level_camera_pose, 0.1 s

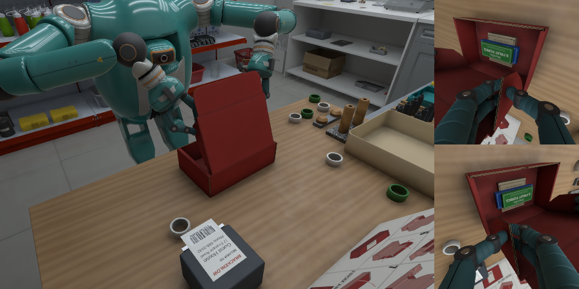R -65 362 587, 54 84 -2, 73 -45 51, 0, tips 0 -6 144, 12 9 147, -12 8 146. L 107 364 711, -14 84 -52, 69 46 56, 0, tips 0 7 144, 12 -8 147, -12 -7 146. Base. Camera 1335, -1 58 82, 100 2 0
R484591397554584498573455551000t500500500i500500500m500500500 L527591428486584448569546556000t500500500i500500500m500500500 B500500500

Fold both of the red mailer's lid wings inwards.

R481595400565576494565449557000t500514493i500485493m500487493 L524596431486576436572552546000t500487494i500516492m500510495
